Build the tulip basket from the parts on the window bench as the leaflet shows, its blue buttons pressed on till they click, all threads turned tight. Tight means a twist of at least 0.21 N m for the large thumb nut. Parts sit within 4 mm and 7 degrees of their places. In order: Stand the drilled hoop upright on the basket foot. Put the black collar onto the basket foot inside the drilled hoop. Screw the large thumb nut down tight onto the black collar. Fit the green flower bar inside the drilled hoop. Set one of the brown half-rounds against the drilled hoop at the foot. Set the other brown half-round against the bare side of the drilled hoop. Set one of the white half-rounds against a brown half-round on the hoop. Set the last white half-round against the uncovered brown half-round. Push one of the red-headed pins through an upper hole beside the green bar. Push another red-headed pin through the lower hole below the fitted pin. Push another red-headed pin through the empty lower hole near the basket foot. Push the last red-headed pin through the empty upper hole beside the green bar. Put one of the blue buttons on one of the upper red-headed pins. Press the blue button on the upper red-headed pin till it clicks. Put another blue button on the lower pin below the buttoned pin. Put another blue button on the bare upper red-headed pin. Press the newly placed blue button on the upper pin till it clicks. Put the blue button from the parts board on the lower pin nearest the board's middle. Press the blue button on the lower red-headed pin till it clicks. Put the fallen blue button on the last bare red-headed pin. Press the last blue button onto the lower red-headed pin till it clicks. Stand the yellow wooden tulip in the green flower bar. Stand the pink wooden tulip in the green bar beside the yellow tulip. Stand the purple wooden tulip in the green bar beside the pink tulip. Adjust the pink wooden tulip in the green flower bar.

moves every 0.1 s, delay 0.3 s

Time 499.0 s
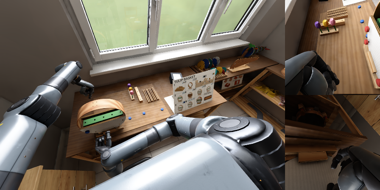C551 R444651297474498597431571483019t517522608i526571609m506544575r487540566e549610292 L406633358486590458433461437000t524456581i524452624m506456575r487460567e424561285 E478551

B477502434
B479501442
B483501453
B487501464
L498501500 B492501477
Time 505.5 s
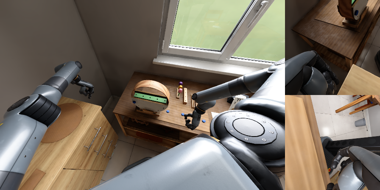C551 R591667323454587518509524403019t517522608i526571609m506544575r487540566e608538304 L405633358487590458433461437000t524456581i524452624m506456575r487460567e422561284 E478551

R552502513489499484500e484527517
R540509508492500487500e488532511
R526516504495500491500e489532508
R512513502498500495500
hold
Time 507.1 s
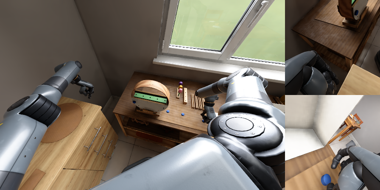C551 R628676328486599490515492401019t517522608i526571609m506544575r487540566e597561314 L405632358487590458433461437000t524456581i524452624m506456575r487460567e423561284 E478551

R499506499
hold
hold
hold
Rt500503501i499495500
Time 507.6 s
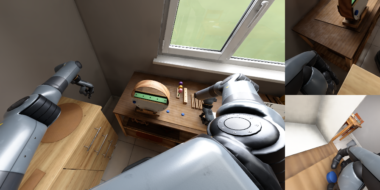C551 R628680328486599491515493401019t517522607i526571609m506544575r487540566e596565314 L406632358487590458433461437000t524456581i524452624m506456575r487460567e423561285 E478551

hold
Rt500503501i499495500
Rt500503500i499495499
Rt501503500i500495499
Rt501503501i500495500
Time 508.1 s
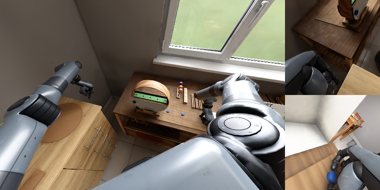C551 R628680328486599491515493401015t517523607i526566609m506544575r487540566e596564314 L406632358487590458433461437000t524456581i524452624m506456575r487460567e423561284 E478551

Rt501504501i500495500
Rt501501500i500499499
Rt501502499i500498498m500500497r500500498
Rt501502499r500500497
R500499499t501503500i500496499m500500497
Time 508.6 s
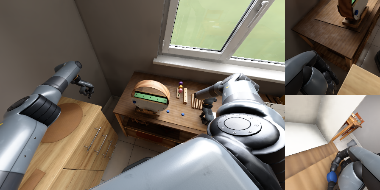C551 R628680328486599491515493401010t517526607i525561609m506544575r487540566e596565314 L406632358487590458433461437000t524456581i524452624m506456575r487460567e423561284 E478551

R501493499m500500497r500500497
R501487499t500502500m500500497r500500497
R500483499t500500499i500497499m500500497r500500497
R499479500r500501498
R500475500
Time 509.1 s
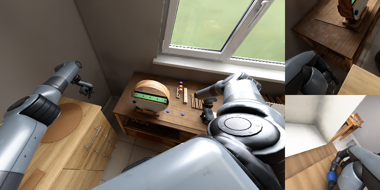C551 R628677328486599490515492401009t517527608i525562609m506544570r487540562e597561313 L405632358487590458433461437000t524456581i524452624m506456575r487460567e422561284 E478551

R501479500r500501500e505478497
R500490499500500500500
R500498500
hold
hold
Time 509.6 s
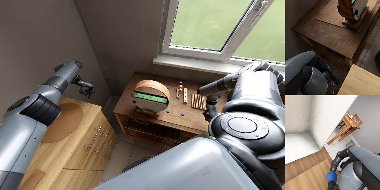C551 R628668328486599491515493401010t517526607i525562609m506544568r487541560e600551313 L405632358487590458433461437000t524456581i524452624m506456575r487460567e422561284 E478551

R497490498501496504500
R493479495502490508500
R485468492504486512500
R476460489505483515500
R470455487506480516500t500501500i500497498
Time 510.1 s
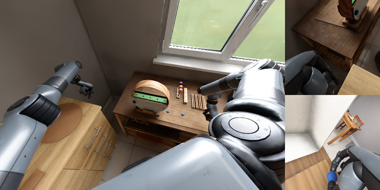C551 R626663327481598491522495403010t517526607i525562609m506544568r487541560e603545309 L405632358487590458433461437000t524456581i524452624m506456575r487460567e422561284 E478551

R466454486506479517500t500502500
R467456485506480517500t500503499i500496498m500500499
R470458486506481516500m500501498r500500499
R476464489505484513500r500501498
R483473493503488510500
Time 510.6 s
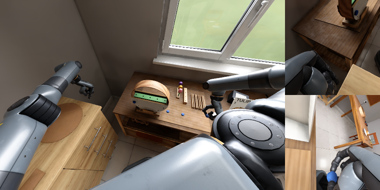C551 R609640321456589490553517417009t517527608i525562609m506544568r487541560e616527284 L405632358487590458433461437000t524456581i524452624m506456575r487460567e422561284 E478551

R491485497501493506500m500500499
hold
hold
Rt501500500i500497499m500500501r500499501
R500500499
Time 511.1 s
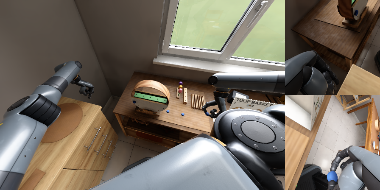C551 R601627317446583486565530430009t516528607i525562609m506545566r487542558e619523271 L405632358487590458433461437000t524456581i524452624m506456575r487460567e423561284 E478551

Rm500500502r500499502
Rt500501499 B504500503
B514500511
B529501524
R497501504 L497503503e491502496 B542501535
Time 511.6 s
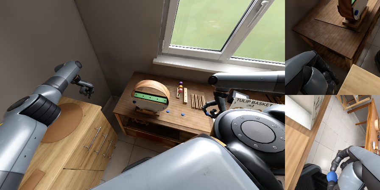C551 R601627317446583486564530430010t517527608i525562609m506544567r487541560e618524272 L405632358487590458433461437000t524456581i524452624m506456575r487460567e422561285 E478551

R495501506 B551502541
B556502543
R498499501 B555502543
B548502537
B537501529
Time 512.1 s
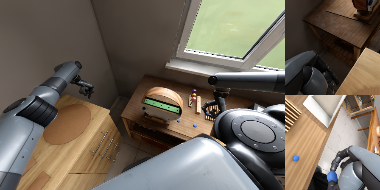C551 R601628317446583486564530430010t517527607i525562609m506545568r487541561e619523271 L405633358486590458433460437000t524456581i524452624m506456575r487460567e420561282 E478551

R502499496 B523500517
R503499495 L503497497e506499503 B509500505
Re501502497 B501500494
L503496497e502499501 B499500484
B499500473
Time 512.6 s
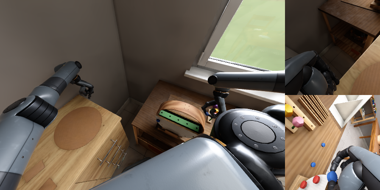C552 R601628316446583485565529429010t517527607i525562609m506545568r487541561e620523270 L406633357487590458433461437000t524456581i524452624m506456575r487460567e422561282 E478551

L501500503e507497503 B500500463
R500501502 Le501500500 B500500454
B500500445
R502500498 L502499498 B500500438
B500500432
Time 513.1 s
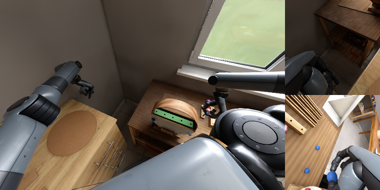C551 R601628317446583486564530430010t517527607i525562609m506545568r487541561e619524270 L406632358487590458433461437000t524456581i524452624m506456575r487460567e423561284 E478551

B500500427
R500500500 B500500422
L500501501e502500499 B500500420
L500500500 B500500419
B500500421
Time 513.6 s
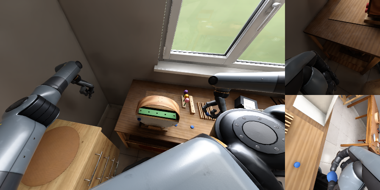C551 R601628317446583486564530430010t517527607i525562609m506545568r487541561e619524270 L406632358487590458433461437000t524456581i524452624m506456575r487460567e421561284 E478551

B500500423
B500500426
B500500431
B500500438
B501500446
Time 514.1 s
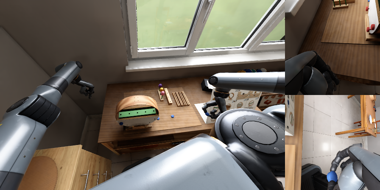C551 R601628317446583486564530430010t517527607i525562609m506545568r487541561e619524271 L406632358487590458433461437000t524456581i524452624m506456575r487460567e422561284 E478551

B501500454
L498500500 B500500463
R498499500 B499500473
R498499500 B500500484
L498500499 B500500494
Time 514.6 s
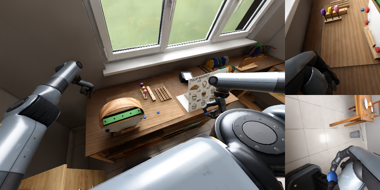C551 R601628317445583486564530430010t517527607i525562609m506545568r487541561e619524270 L406632358486590458433460437000t524456581i524452624m506456575r487460567e422561284 E478551

hold
R499500501
hold
hold
hold
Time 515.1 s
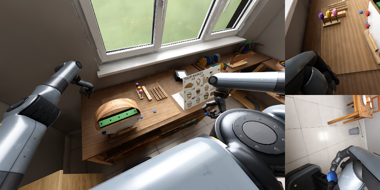C551 R601628317446583486564530430010t517527607i525562609m506545568r487541561e619524271 L406632358487590458433461437000t524456581i524452624m506456575r487460567e422561284 E478551

R487505494501503503500 L503503498499500500500e496503497
R473510488502506506500 L506506497e491506496
R461514486502509508500e501501496 L507508496498499499500e492507494
R453517487502511510500 L507508495498499499500e493507496
R448519491502511511500 L509509494497499499500e495508496
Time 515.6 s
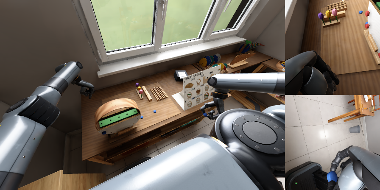C551 R595630315441580489560534427010t517527607i525562609m506545568r487541561e619524270 L407634357487589457433460438000t524456581i524452624m506456575r487460567e420563283 E478551

R445519495502510511500 L510509494497499499500
R444519497502509510500i500496499m500499501 L512511493497499499500
R444519498502509510500t501502499 L512512491497499499500
R443518498502510510500m500500499r500500499 L513512489496499498500
R443517498502510510500t501503499i500495498r500501499 L514512489496499498500
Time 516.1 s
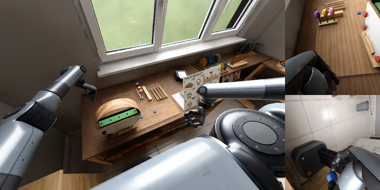C551 R566640311427568505537546419009t517527607i525562609m506544568r487541561e618526278 L412639354489587452434458438000t524456581i524452624m506456575r487460567e417567280 E478551

R443516497502509510500m500501498r500501498 L516512489497500499500
R443515496503510511500m500500498 L515512489498500499500
R442514493503511511500 L515512489498499499500
R442513491503511511500 L515511489497499499500
R442512488504512512500 L515511489
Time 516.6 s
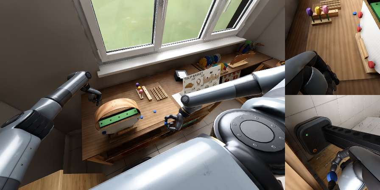C551 R535648310418552521513554417009t517528608i525562610m506545566r487542559e610531299 L420645348491584447433456440000t524456581i524452624m506456575r487460567e413573275 E478551

R442512486504513512500 L515512489498500499500
R442511483504514512500 L515512489498500499500
R442510481505515513500 L515512490498499499500
R442509479506516514500 L514511490498499499500
R442508478506517515500 L514511490498500499500
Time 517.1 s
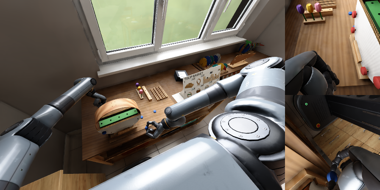C551 R503655304416533544481558421009t517528608i525562610m506544565r487542558e601553312 L428652342493582444433454442000t524456581i524452624m506456575r487460567e411578271 E478551

R442508477506518515500 L513510491498500499500
R442508478506519515500e471578458 L511508491
R444507482506519514500e465570453 L509506491499500500500
R448506488506518513500e461557453 L507505491499500500500
R458504500504513510500 L506504492
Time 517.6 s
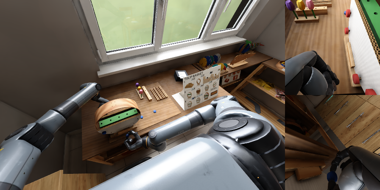C551 R472659294430505571443556439009t517528608i525562610m506544565r487542558e590594299 L436658337494580441433453443000t524456581i524452624m506456575r487460567e411582269 E478551

R471502510502508506500 L505503494
R485501510501504503500 L503502497499499500500
Rt501502499i500496498
Rt500501499
R500500500i500497498m500500501r500500501
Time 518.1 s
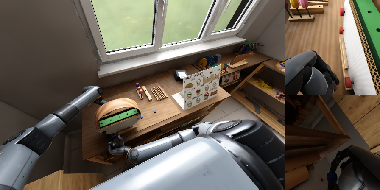C551 R454660295447491584424548457009t517528608i525562610m506544565r487542558e575612284 L439660333494580440433452443000t524456581i524452624m506456575r487460567e410583266 E478551

Rm500500502r500499502
hold
Rm500500502
hold
hold
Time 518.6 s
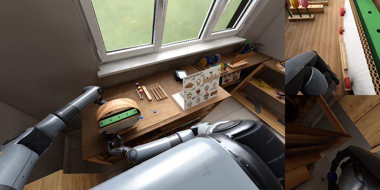C551 R454660295447491584424548457009t517528607i525562609m506544567r487541560e575612285 L439659333495579440433452443000t524456581i524452624m506456575r487460567e410583266 E478551

hold
R498500503 L502498494e493497496
R496501507501500500500 L503497489
R495501508 L502498489
R495500507501501501500 L503499491
L502500495
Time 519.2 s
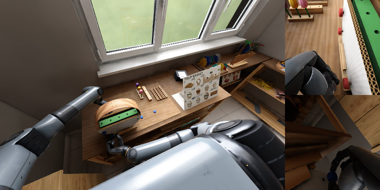C551 R453660296447490584424548457009t517528607i525562609m506544568r487541560e574612285 L439659331495580440433452443000t524456581i524452624m506456575r487460567e407583264 E478551

R500500501500500500500
hold
hold
hold
R499500502
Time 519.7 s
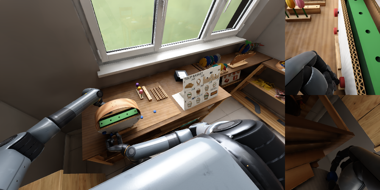C551 R452660298447489584423548458009t517528607i525562609m506544568r487541560e573612285 L440659329495579440433452443000t524456581i524452624m506456575r487460567e405583262 E478551

R499500503
R499499503499501500500
R499499502
hold
R498500500
hold
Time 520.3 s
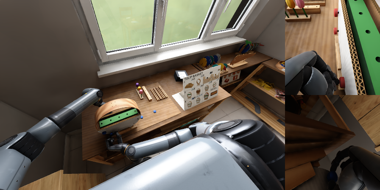C551 R451660299448490585423548458009t516528607i525562609m506544568r487541560e572612285 L440659329495579440433452443000t524456581i524452624m506456575r487460567e405583262 E478551

R499501501
Li500502499
R501501501
R502500502
R501499502
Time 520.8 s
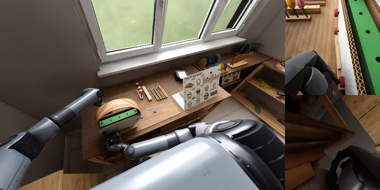C551 R451661299448490585423548458009t516528607i525562609m506544568r487541560e572612285 L440659329495580440433452443000t524456581i524452624m506456575r487460567e405583262 E478551

R499499502
R498500502
R498500501
hold
hold
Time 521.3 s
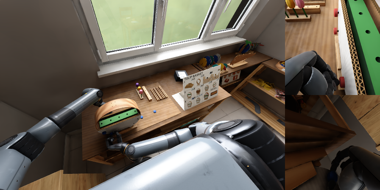C551 R451661300448490585423548459009t516528607i525562609m506544568r487541560e572612286 L440659329495579440433452443000t524456581i523454623m506456575r487460567e405583262 E478551

hold
hold
Ri500498500
Rt501500500i500499500
Rt500499500i500501500
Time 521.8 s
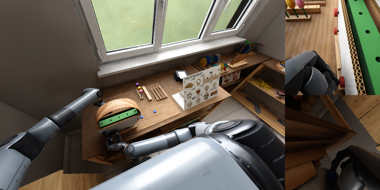C551 R450661300448490585423548459009t516528607i525562609m506544568r487541560e572612286 L440659329495579440433452443000t524456581i523454623m506456575r487460567e405583262 E478551

Rt500498500i500501499
Rt500498500i500502499
Rt500497500i500502500
Rt500494500i501507500m500500501r500500501
Rt500496500m500500504r500499504
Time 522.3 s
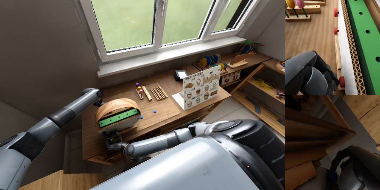C551 R451661300448490585423548459011t516526607i525564609m506544568r487541560e572612286 L440659329495579440433452443000t524456581i523454623m506456575r487460567e405583262 E478551

Rt501498500m500500505r500499505
Rm500500504
R501500499m500500503r500500502
R503500494r500500501e502500501
R506498490r500500501
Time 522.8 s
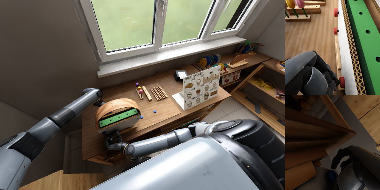C551 R451661300448490585423548459020t517521607i526571609m506544573r487540565e572612286 L440659329495579440433452443000t524456581i523454623m506456575r487460567e405583262 E478551

R509494494
R511491500
R510490505
R507492507 L501500500
R503495507 L501501498
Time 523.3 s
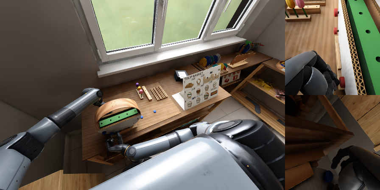C551 R454659298448490585423548458020t517521607i526571609m506544575r487540566e576611286 L440659329495579440433452443000t524456581i523454623m506456575r487460567e405583262 E478551

R499498506 L501501496
R497499507 L502502493
R496499509501500500500 L503503491
R496499510 L504503490
R495498513i500503503 L505504489499501499500
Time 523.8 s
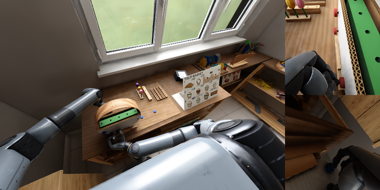C551 R456656300448490585423548458020t517521607i526570608m506544575r487540566e578609288 L440659328495580440434452442000t524456581i523454623m506456575r487460567e404583261 E478551

R495498515i500504505 L505505488i500500501
Ri500505506 L505506487
R496497515i500506507 Li500501500
Ri500507508 L506506488i500501500
Ri501508509
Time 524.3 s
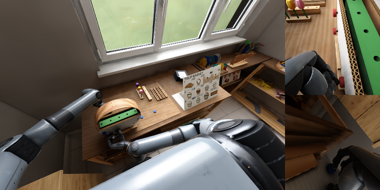C551 R455657301446492584424548456018t517521607i526568605m506544575r487540566e577609289 L440658328495581442434453441000t524456581i523453624m506456575r487460567e403584260 E478551

Ri501509509
R496497516i501510509
Ri501511509
Ri501512509
R496497515 L506506490i500502499
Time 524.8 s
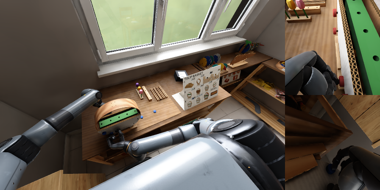C551 R455657300446493584424548455018t517521607i526567606m506544575r487540566e577609289 L440658328495581442434453441000t524456581i524452624m506456575r487460567e403584260 E478551

R498497511i501513508 L505505494
R500498506i501513508e498501499 L503503497
R501498502i501513507 L501501501i500499500
R504499495 L501500503
R510500484503499500500i501509503 L501500502
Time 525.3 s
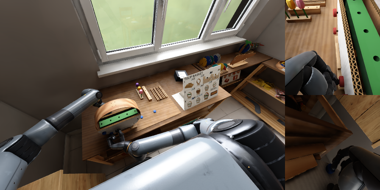C551 R456656300446492584424548456019t517521607i526569609m506544575r487540566e578609289 L440659328495581441434453442000t524457581i523453624m506456575r487460567e404584261 E478551

R517500480507496497500i500500498
R525500488512492493500i499492495 L500499500
R530501498517488491500i499491495e523479516 L500500501
R533501505519486490500e524473520
R534500509520485489500e524470519 L499501502
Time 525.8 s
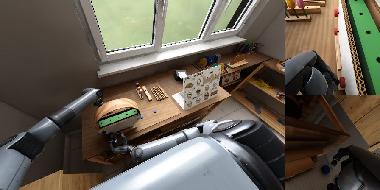C551 R462656294443487581427554458024t517521607i527579614m506544575r487540566e584606287 L440659329495580440433453443000t524457581i523453624m506456575r487460567e405583263 E478551

R534500510521485489500i500499499e524468516 L499500502
R535500511521485489500e522467513
R535499513520485490500e521466511
R534500515520484490500 L500500501
R532500517521484490500
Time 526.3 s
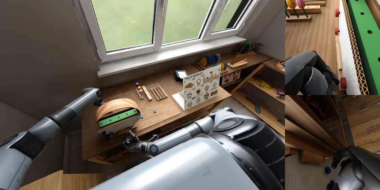C551 R479655296420475555452581466020t517521608i526571609m506544575r487540566e597589296 L440659329495580440433452443000t524457581i523453624m506456575r487460567e406583263 E478551

R531500518521484490500 L499500501
R529500518520484491500 L499500501
R525500519520484491500
R522500519520484491500 L500500501
R519500520520483491500 L499500501
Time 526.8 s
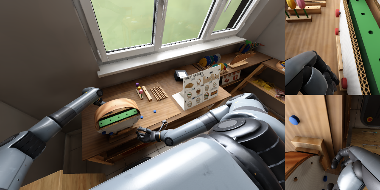C551 R497655304404478518476597490020t517521607i526571609m506544575r487540566e606572300 L439659330495580440433452443000t524457581i523453624m506456575r487460567e406583263 E478551

R516501520520483492500 L499500501
R512501519520483492500 L499500501
R509501518520483491500 L500500501
R507500517521483491500 L500500501
R505501517520483492500
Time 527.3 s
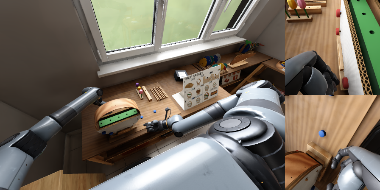C551 R507656313402495481491597523020t517521607i526571609m506544575r487540566e606561304 L439659331495580440433453443000t524457581i523453624m506456575r487460567e407583264 E478551

R503501516520483492500 L499500501
R500501515520483491500
R499501514520483491500 L499500501
R498502513520483491500
R497502513520484491500 L500500501
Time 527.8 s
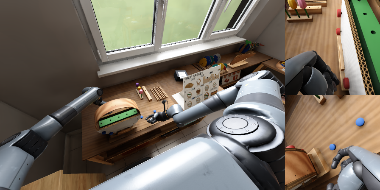C551 R511658321414524454493583556020t517521607i526571609m506544575r487540566e604556308 L439659331495580440433453443000t524457581i523453624m506456575r487460567e407583264 E478551

R496502512521484492500 L500500501
R495502511521484492500
R495503511520484491500 L500500501
R494503510520484491500
R492503509521484491500 L499500501
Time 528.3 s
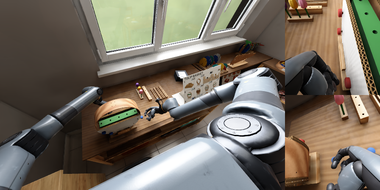C551 R510660328438556446482558580020t517521607i526571609m506544575r487540566e602557310 L439659332495580440433452443000t524457581i523453624m506456575r487460567e408583265 E478551

R493504509521484491500 L499500501
R493504508521484492500
R492505508521484492500 L500500501
R492506507521485491500
R492506506520485491500 L499500501
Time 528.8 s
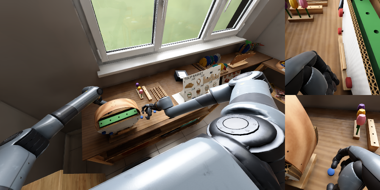C551 R508663334465584459463528589020t517521607i526571609m506544575r487540566e600561311 L439659332495580440433453443000t524457581i523453624m506456575r487460567e408583265 E478551

R492507505519485492500 L499500501
R493509505518487493500
R494510504514490495500 L500499501
R496508502509493496500
R498504500
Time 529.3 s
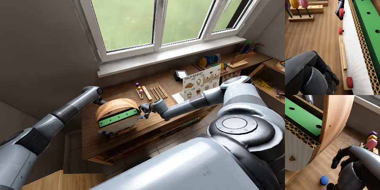C551 R504667339488599488440503580020t517521607i526571609m506544575r487540566e596568312 L438659333495580440433453443000t524457581i523453624m506456575r487460567e409583266 E478551

hold
hold
hold
hold
R500510499e497506500
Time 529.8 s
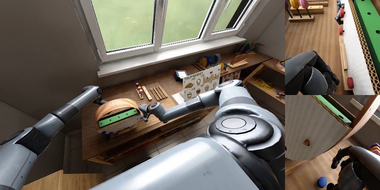C551 R503670340493600498434497575020t517521607i526571609m506544575r487540566e594571312 L438659333495580440433453443000t524457581i523453624m506456575r487460567e409583266 E478551

R500520498e494513498
R499520498e494515497
R499516499e495513497
R500513499501501500500e497510497
R500510499
R500506500
